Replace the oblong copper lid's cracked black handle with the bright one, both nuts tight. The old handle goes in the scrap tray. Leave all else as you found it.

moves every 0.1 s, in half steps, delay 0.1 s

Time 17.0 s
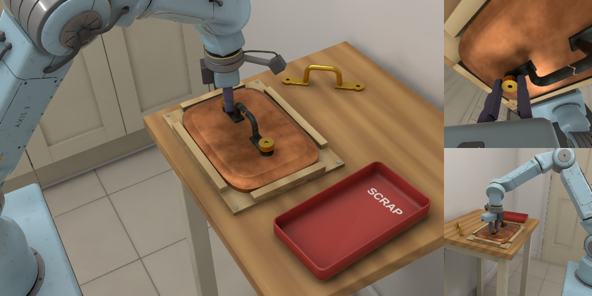C542 R489668464500600500518500402024e445580406

R504500500500468500500
R500500500500492500510
R500500500500500500508
hold
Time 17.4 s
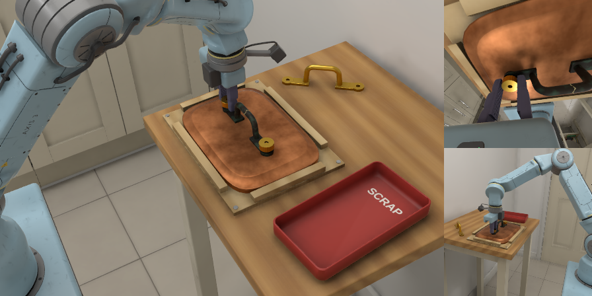C542 R490668464500600500546499411025e448582404

hold
R500494498
R502482496
R504478494
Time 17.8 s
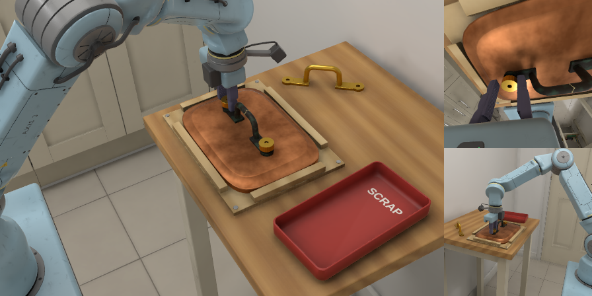C542 R490668464500600500545499411033e448582404

R502488496
hold
hold
R494492498500534502500
